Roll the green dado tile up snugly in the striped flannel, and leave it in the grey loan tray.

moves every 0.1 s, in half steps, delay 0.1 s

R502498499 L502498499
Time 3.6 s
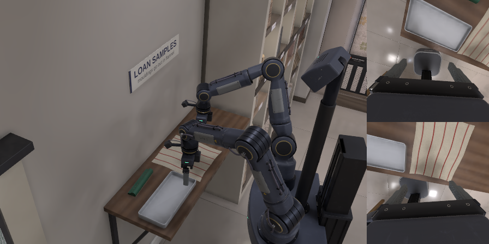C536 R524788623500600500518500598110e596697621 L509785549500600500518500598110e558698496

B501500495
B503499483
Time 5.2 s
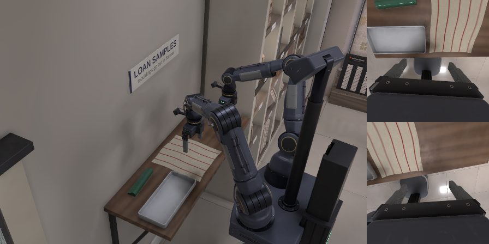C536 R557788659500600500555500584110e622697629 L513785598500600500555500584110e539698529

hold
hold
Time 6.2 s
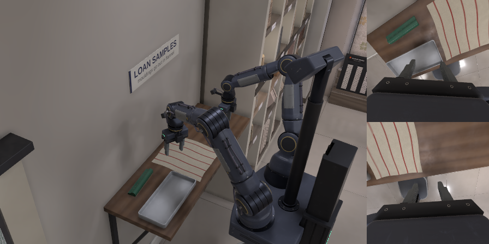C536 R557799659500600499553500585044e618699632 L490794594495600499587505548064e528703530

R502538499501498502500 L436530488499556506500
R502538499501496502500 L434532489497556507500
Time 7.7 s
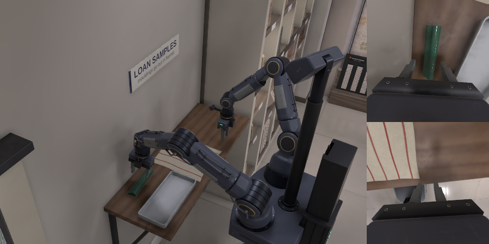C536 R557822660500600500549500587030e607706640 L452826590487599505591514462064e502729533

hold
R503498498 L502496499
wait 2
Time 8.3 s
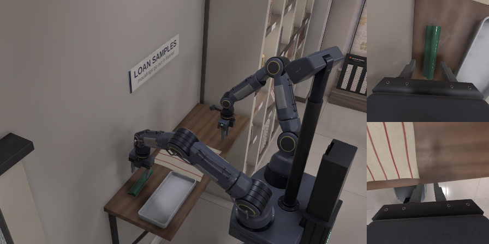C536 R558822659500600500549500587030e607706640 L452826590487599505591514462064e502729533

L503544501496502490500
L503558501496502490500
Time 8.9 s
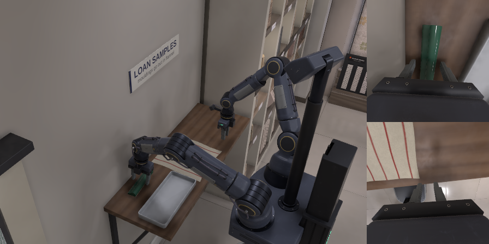C536 R557822659500600500549500587030e607706640 L452839590494600502592507461064e498739537

hold
hold
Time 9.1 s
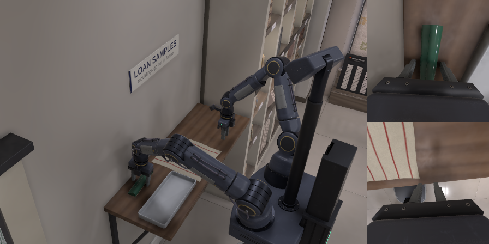C536 R557822659500600500549500587030e607706640 L452841591494600502592507461064e498740538

L502498499501500502460
L502498499501500502460
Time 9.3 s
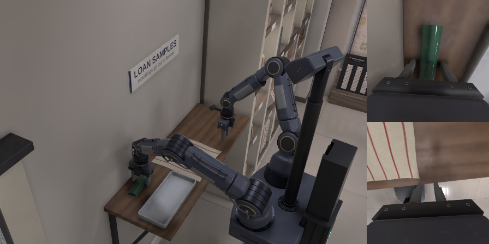C536 R558822659500600500549500587030e607706640 L452841590494600502592507461064e498740538

L502498499500500500460
hold
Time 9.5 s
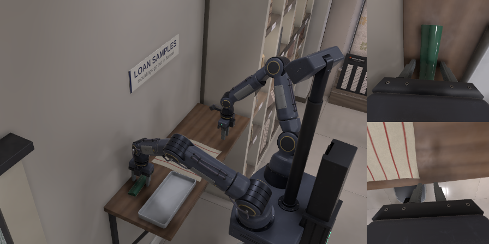C536 R558822659500600500549500587030e607706640 L452841590493600503592507461064e498740537

L502498499500500500460
L501498497500500500460
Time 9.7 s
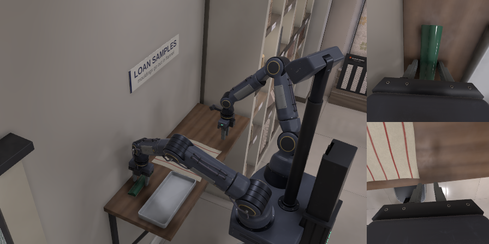C536 R558822659500600500549500587030e607706640 L452840591494600503592507461046e498740538

L501498497500500500490
L501498497500500500490
L502498499500500500490
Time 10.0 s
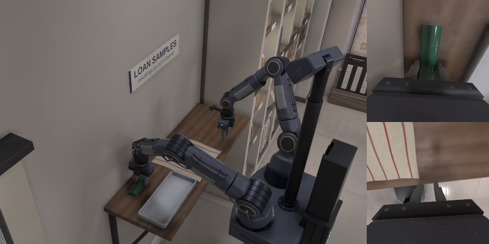C536 R557822659500600500549500587030e607706640 L452840590494600503592507461042e498740538

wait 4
L507470503
L516442511
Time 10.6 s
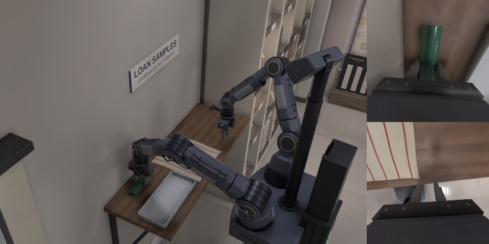C536 R557822659500600500549500587030e607706640 L452840590494600503592507461042e498740538

L539420530
L565422545500502500500
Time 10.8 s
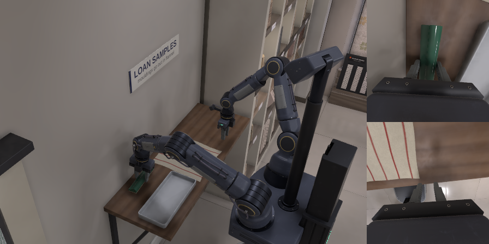C536 R557822659500600500549500587030e607706640 L454833592494600503592507461042e500736537

R502498499 L584438561500504500500
L593460567500504500500
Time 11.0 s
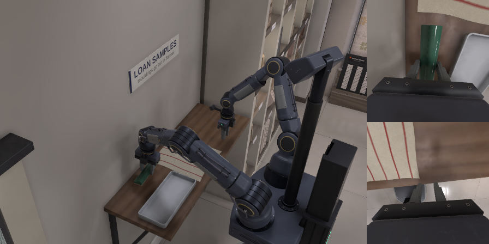C536 R558822659500600500549500587030e607706640 L462826598493600503591507460042e503731538

L598476571500506500500
L597484570500506500500
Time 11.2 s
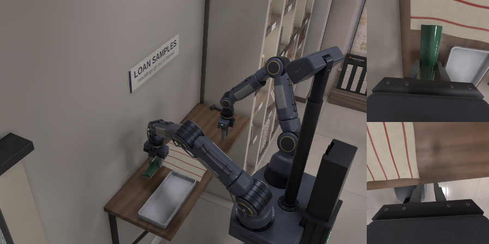C536 R558822659500600500549500587030e607706640 L472822605493600503591507459042e508727542

L599492568500506500500
L600500570502506499500
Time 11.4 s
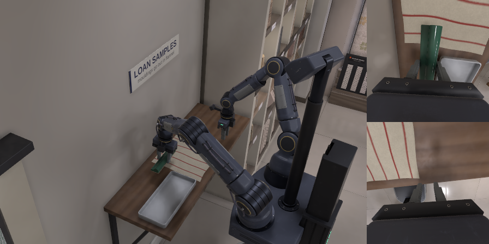C536 R557822660500600500549500587030e607706640 L482821613494600503590507456042e512725546

L599508568502506499500
L599516568500506500500
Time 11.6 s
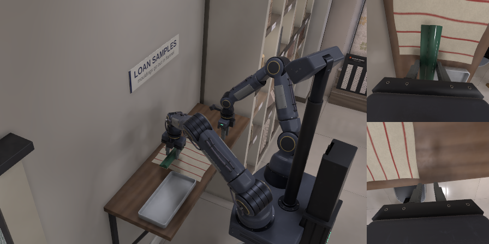C536 R558822660500600500549500587030e607706640 L492822620494600503589507455042e516725551

L593532567
L585548562500502500500
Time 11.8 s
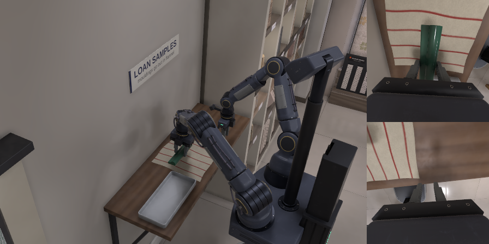C536 R558822660500600500549500587030e607706640 L502824627494600503588507453042e520726557

L562558544502502499500
L539558525
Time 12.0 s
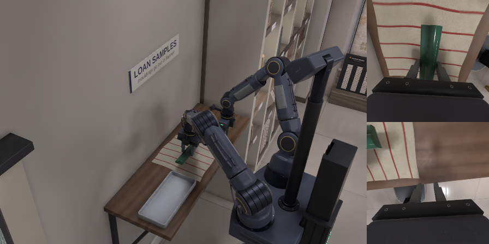C536 R558822660500600500549500587030e607706640 L510830634494600503588507452042e524730564

L518548510
L508532502
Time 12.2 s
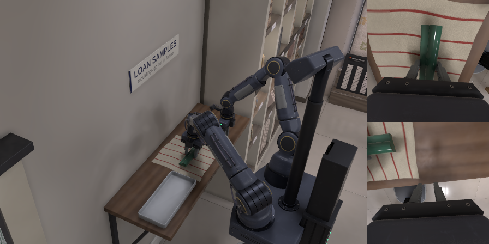C536 R558822660500600500549500587030e607706640 L513837636494600503587507452042e525734568

L503514498
hold
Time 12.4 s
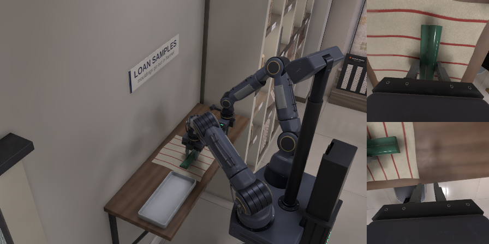C536 R558822660500600500549500587030e607706640 L514840636494600503587507452042e526736570

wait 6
L498498497500500500517
hold
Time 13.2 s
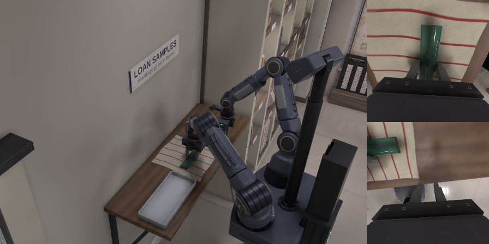C536 R558822660500600500549500587030e607706640 L514840636494600503587507452042e526736570

L501498497
hold
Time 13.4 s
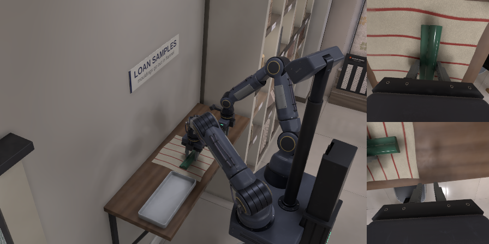C536 R558822660500600500549500587030e607706640 L514840636494600503587507452050e525737570

hold
hold
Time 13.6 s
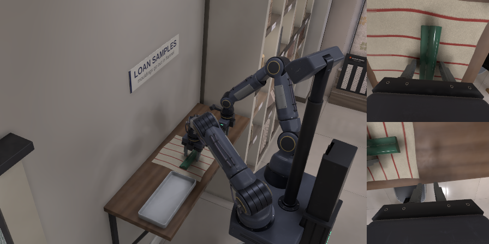C536 R558822660500600500549500587030e607706640 L514840636494600503587507452059e526736570

R499500494 L502484492
R494504487 L505456485
R490508480 L511440472500488500470
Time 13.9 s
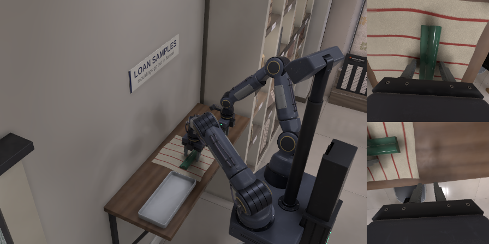C536 R557822659500600500549500587030e607706640 L514839636494600503587507452059e526736570

R487510475 L518448453500464500500
R483514473 L519464444501444497500
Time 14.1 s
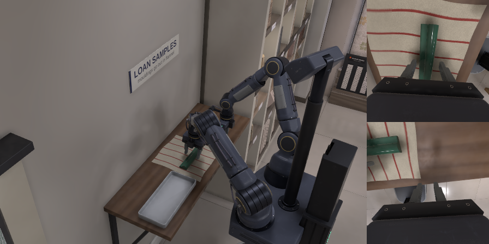C536 R556823658500600500549500587030e605706640 L515833634494600503589507454059e526730567

R485516472 L517480447501432497500
R485518472 L516490453500426496500
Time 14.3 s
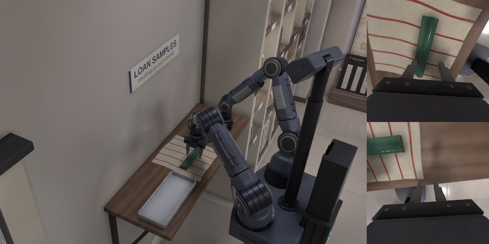C536 R555825655500600500549500587030e603707640 L517829628494600503596507472050e529724563

R486520473501498502500 L516496457500426496500
R487522475 L514498458502426496500
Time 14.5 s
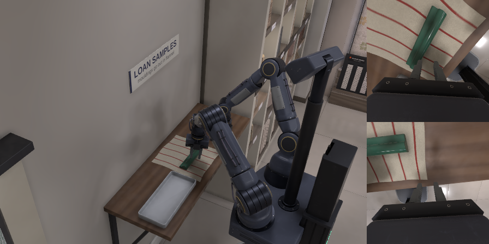C536 R553827652500600500549500587030e601707639 L519828623495600501600505499029e531720562

R488524477 L515500460502424496500
R487524480 L515502460501426497500
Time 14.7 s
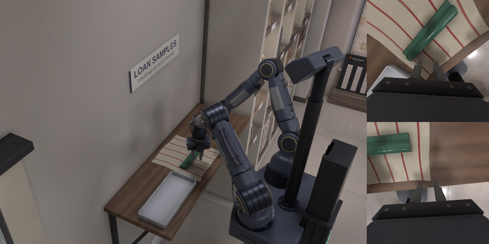C536 R552830650500600500548500588030e598708639 L520828619496600501597504525029e533718560

R488526481 L514506458500424496500
R492528484 L515512456500426496500
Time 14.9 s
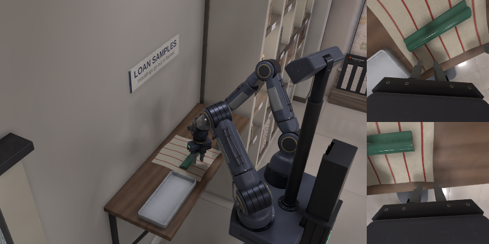C536 R550832648500600500548500588030e595710639 L522828615497600500586503550029e536715560

R494530487 L517520452501428497500
R496530490 L518532453501442497500
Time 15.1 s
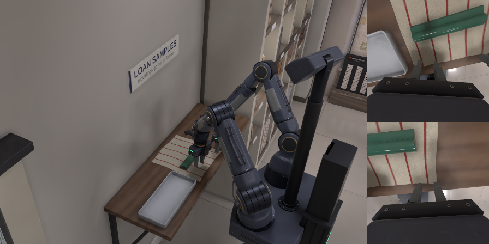C536 R549835646500600500548500588030e592711639 L523829611499600500570501572029e538714559

R499524494 L515548460502468499500
R498518497 L511552472
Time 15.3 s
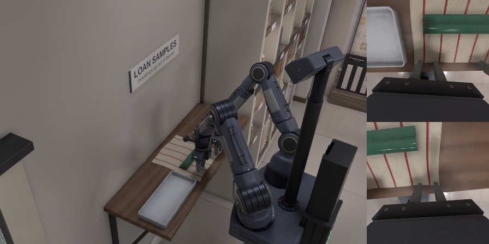C536 R549839646500600500548500588030e589713640 L525832606500600500552500585029e540713559

R501512497 L505542485
R501506497 L503526493
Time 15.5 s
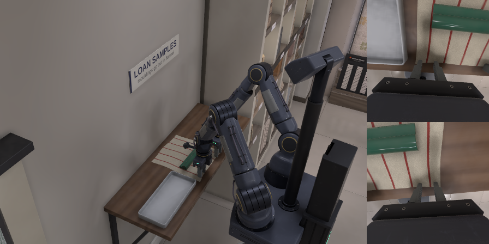C536 R549841645500600500548500588030e588714640 L526838603500600500548500588029e540715561

L501512497
hold
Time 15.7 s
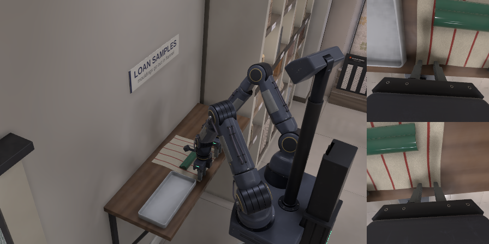C536 R549841645500600500548500588030e587714640 L526841603500600500548500588029e540716563

hold
R499506494499500498490 L504504502499500498490
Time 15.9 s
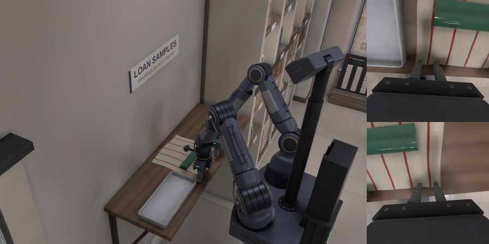C536 R549841645500600500548500588030e587714640 L526841603499600500548500588029e540716563

R495504489499500498490 L507504507499500498490
R493504481500500500490 L508504514500500500490
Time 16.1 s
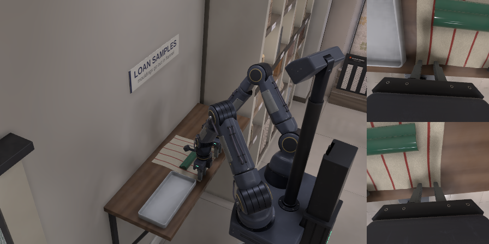C536 R548841645500600500548500588030e587714640 L526841603500600500548500588029e540716563

R492504479 L510504517
R496504482 L509504511500500500490
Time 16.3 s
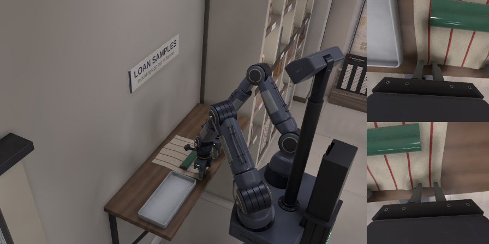C536 R547841643500600500548500588023e586714639 L527841605500600500547500588019e540717563

R499504491499500498490 L505504504500500500490
R502504496499500498490 L503504498500502500494
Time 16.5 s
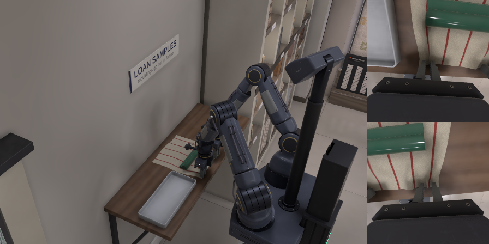C536 R547841642500600501548500588013e585714638 L528841606499600500547500588009e541717564

R503504498500500500495 L503504498500502500495
R503504498500500500495
